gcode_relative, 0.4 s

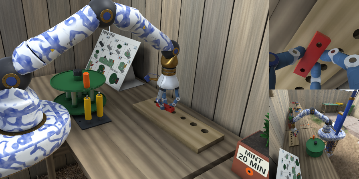R 633 -72 90, 1 -1 -100, 99 17 1, 23, tips 0 -25 147, 13 11 145, -12 11 145. Base. Camera -22 -800 613, 50 75 -42, 84 -55 2

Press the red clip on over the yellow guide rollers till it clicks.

G91 G1 X-54.8 Y34.0 Z34.2 A-0.1 B0.3 C15.9 S7.4
M100 (middle) -1.0 -1.2 -0.3
